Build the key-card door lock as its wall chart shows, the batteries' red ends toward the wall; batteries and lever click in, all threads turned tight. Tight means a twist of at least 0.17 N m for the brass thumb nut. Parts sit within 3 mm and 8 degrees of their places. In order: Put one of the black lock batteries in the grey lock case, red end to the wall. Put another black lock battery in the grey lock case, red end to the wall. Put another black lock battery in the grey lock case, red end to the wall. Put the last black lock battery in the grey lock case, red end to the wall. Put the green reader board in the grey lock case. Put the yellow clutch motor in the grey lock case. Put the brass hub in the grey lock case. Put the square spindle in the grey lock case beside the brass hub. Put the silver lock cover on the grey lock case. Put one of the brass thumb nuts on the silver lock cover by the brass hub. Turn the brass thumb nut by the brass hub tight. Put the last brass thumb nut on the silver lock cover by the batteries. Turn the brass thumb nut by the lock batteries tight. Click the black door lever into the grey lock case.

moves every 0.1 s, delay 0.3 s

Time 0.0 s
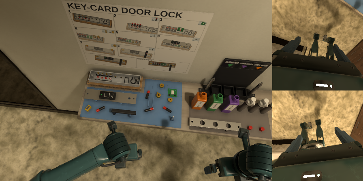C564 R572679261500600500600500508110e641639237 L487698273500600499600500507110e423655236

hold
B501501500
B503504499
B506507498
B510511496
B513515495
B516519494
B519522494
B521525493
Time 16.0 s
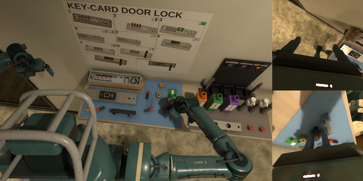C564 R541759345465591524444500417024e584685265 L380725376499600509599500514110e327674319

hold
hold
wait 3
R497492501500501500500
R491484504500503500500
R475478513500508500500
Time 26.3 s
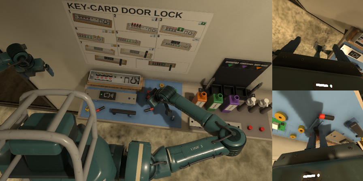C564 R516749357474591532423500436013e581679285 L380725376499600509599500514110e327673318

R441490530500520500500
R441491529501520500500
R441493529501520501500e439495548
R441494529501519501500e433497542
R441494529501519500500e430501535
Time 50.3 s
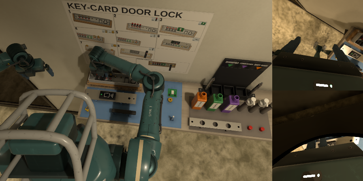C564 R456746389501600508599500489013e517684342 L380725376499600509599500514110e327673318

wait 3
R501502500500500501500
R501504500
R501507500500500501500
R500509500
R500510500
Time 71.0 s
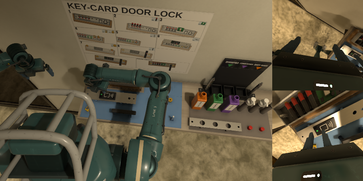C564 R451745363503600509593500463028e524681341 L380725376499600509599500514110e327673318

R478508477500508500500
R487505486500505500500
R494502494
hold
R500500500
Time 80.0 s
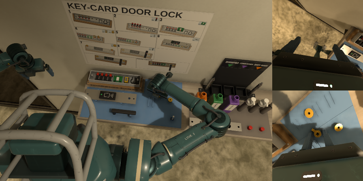C564 R531757365509598516588500453034e575685302 L380725376499600509599500514110e327673318

hold
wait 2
R499492500
R496483502500501500500e499491503
R483474510500505500500e492487515 Le500504501
R470470517500508500500
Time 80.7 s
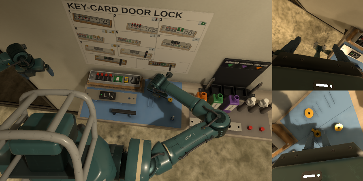C564 R531757365509598516588500453023e575685302 L380725376499600509599500514110e327673318

R459470523500510500500
R454473525501512500500
R451479526501513500500
R451486527500513500500
R457500524500511500500
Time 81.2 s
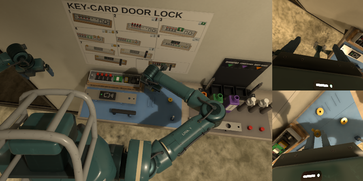C564 R520745371510598515583500444023e568680312 L380725376499600509599500514110e327674319

R466512518501508500500
R482517510501505500500e481505513
R493515504
R499509500
hold
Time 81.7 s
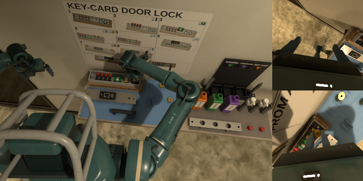C564 R497741383514598512570499429023e549679330 L380725376499600509599500514110e327674319

hold
hold
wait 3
R501502502500500501500
R501505503
R501507502500499501500
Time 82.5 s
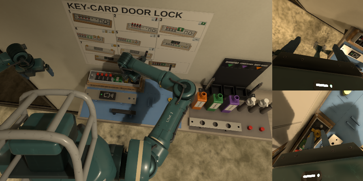C564 R495745384513598512568500427023e547680331 L380725376499600509599500514110e327674319

R500508501
R500508500
R500508500
R500507500
R500505500
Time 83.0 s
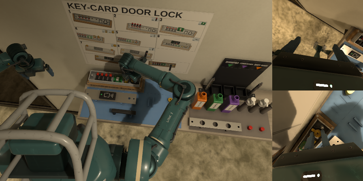C564 R496748385512599512569501428023e547682331 L380725376499600509599500514110e327674319

hold
hold
R500501500500500500510
R500501500500500500504
R500500500
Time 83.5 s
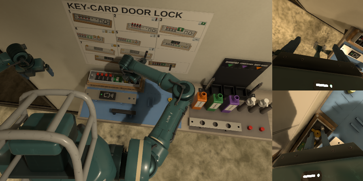C564 R495751385512598512569501428023e547683332 L380725376499600509599500514110e327674319

hold
hold
hold
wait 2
R499492499
R500484496
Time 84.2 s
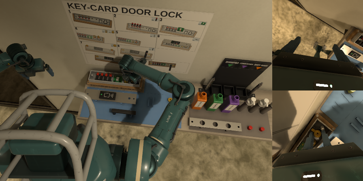C564 R495751385512598512569501428027e547683332 L380725376499600509599500514110e327674319

R510479484499495501500
R524482471498490501491
R536487461498486501500
R541493457498484501500
R544497455498483501500
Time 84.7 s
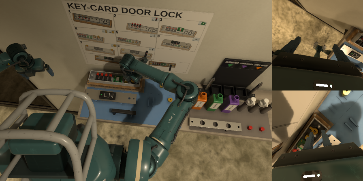C564 R498745380511599512572500431026e549681330 L380725376499600509599500514110e327674319

R544499455497484501500
R544501455497484501500
R544501455497483501500
R544501455497483500500
R544502456497483500500
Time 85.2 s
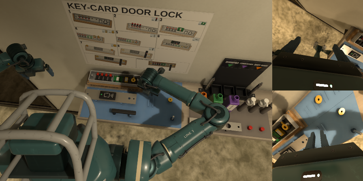C564 R522742356505599512590500456018e575680300 L380725376499600509599500514110e327674319

R540502460497485500500
R535502465497487500500
R524501475498491500500
R515501485499494500500
R507501493
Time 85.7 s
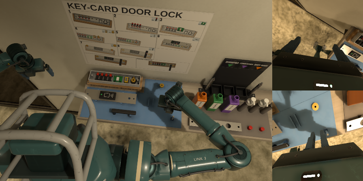C564 R543742335502600509599500483018e584683267 L380725375499600509599500514110e327674319

hold
hold
hold
hold
R500507501
R500513501
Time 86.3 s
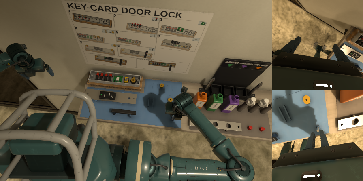C564 R547743331501600509599500489018e584684261 L380725376499600509599500514110e327674319

R500517500
R500516500
R501513500
R501509500
hold
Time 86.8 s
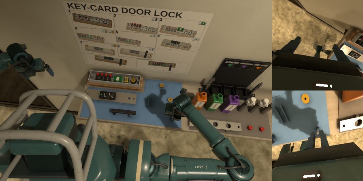C564 R547749331501600509599500489018e584684262 L380725376499600509599500514110e327674319

hold
hold
R500500500500501500482
hold
hold
hold
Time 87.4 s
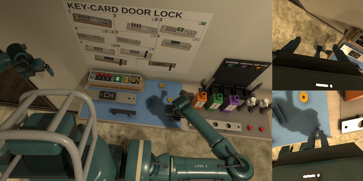C564 R547751331501600509599500488018e584685262 L380725376499600509599500514110e327674319

hold
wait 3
R500496500
R500491500
R500485500
R497481503
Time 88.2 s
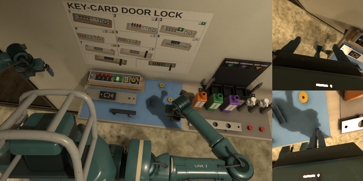C564 R547751331501600509599500488007e584685262 L380725376499600509599500514110e327674319

R485479516
R472478530
R463481540e493488561
R459486544e487485567
R457489545e481486566
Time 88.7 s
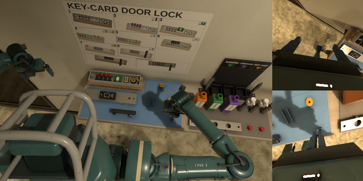C564 R542741337501600509599500488007e584683271 L380725375499600509599500514110e327674319

R456492545e476488562
R457493546e472491557
R457494546501499500500
R456496545
R458498545
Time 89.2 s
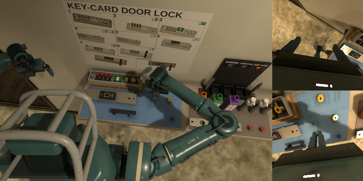C564 R522736358502600508599499488007e576678298 L380725376499600509599500514110e327674319

R462502541
R468506535
R478508524
R488509513
R496506505
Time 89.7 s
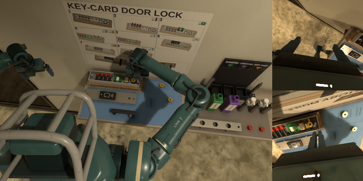C564 R500735380501600508599499488007e557676323 L380725376499600509599500514110e327674319

hold
hold
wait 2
R500501500
hold
hold
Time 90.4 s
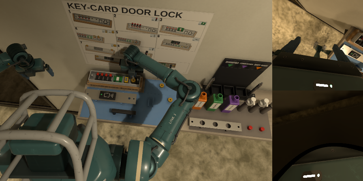C564 R496737385501600508599500489007e550678329 L380725376499600509599500514110e327674319

hold
R500502500
R500505500500500501500
R500507500
R500508500
R500508500
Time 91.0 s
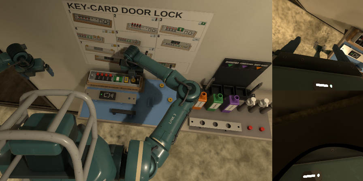C564 R495739385501600508599500489007e550678329 L380725376499600509599500514110e327674319

R500507500
R500507500
R500508500
R500507500
R500505500
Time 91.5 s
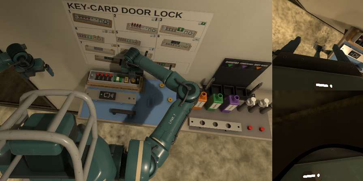C564 R495742385500600508599501488007e550680329 L380725376499600509599500514110e327674319

hold
hold
R500501500499500500510
R500501500499500500509
R500500500500500500500
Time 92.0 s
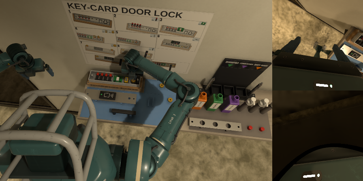C564 R495744385500600509599501488007e550681329 L380725375499600509599500514110e327674319

hold
hold
R500500500
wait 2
R500493499
R498486498
R486484491
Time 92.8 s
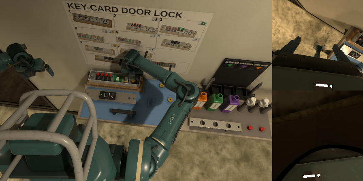C564 R495745385500600508599501488016e550681329 L380725376499600509599500514110e327674319

R473489483500500500540e490490506
R461498477500500500540
R456507475500500500540
R454514473500500500540
R455515474500500500540
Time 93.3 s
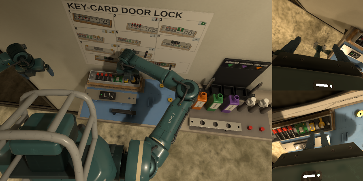C564 R486739379500600508599500488028e547677331 L380725376499600509599500514110e327674319

R459515477500500499540
R465513480500500500540
R475509485500500500536
R485506491
R493503497
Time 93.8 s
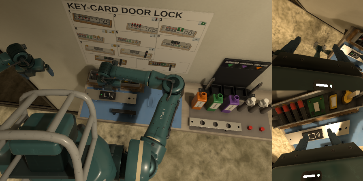C564 R466746367502600508599499488069e536680337 L380725376499600509599500514110e327674319

hold
R500500500
hold
hold
hold
R501506500501500501500
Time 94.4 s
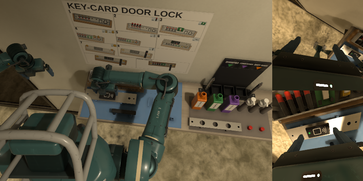C564 R460748364502600508599499488100e531681339 L380725376499600509599500514110e327674319

R501513499
R501517499
R500517500
R499513500
R500509500
hold
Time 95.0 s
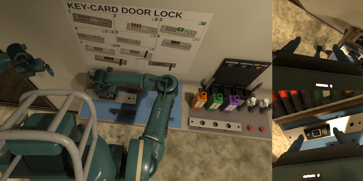C564 R461753363501600509599500488100e531684339 L380725376499600509599500514110e327674319

hold
R500500500
R500500500500500501483
hold
hold
hold
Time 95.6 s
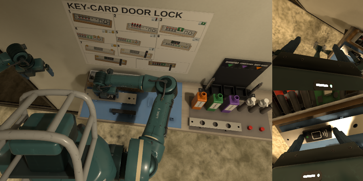C564 R461757364501600509599500488100e531686339 L380725376499600509599500514110e327674319

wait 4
R500492500
R500483502
R502469511
R504461521500500499500
R507459534
